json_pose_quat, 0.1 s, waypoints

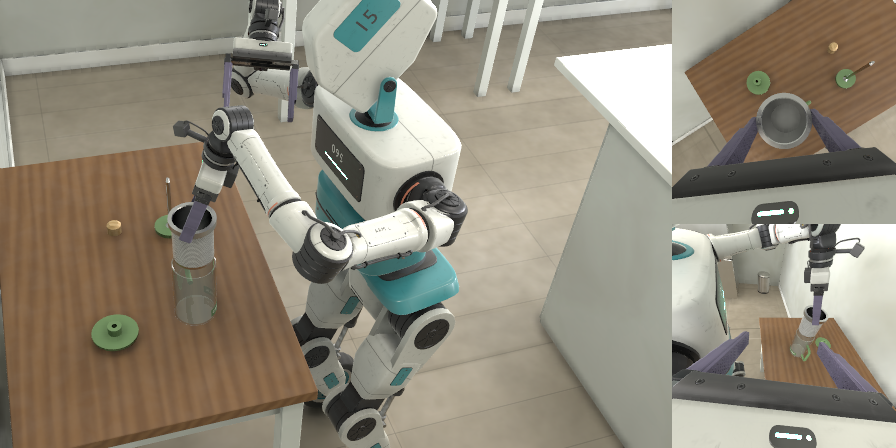R 242 -192 1191, 39 76 -53, 90 -43 6, 128. L 461 -22 1097, 26 -17 -95, -54 -84 0, 96. Base. Camera 892 1199 2244, -40 -63 -66, -88 47 8
{"right": {"position": [0.242, -0.192, 1.191], "rotation": [0.239, -0.730, -0.480, -0.425], "gripper": 0.128}, "left": {"position": [0.461, -0.022, 1.097], "rotation": [0.047, 0.947, -0.280, 0.153], "gripper": 0.096}, "base": [0.000, 0.000, 0.000]}

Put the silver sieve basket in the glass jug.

{"right": {"position": [0.241, -0.192, 1.191]}, "left": {"position": [0.461, -0.022, 1.091], "rotation": [0.047, 0.946, -0.281, 0.154], "gripper": 0.086}}
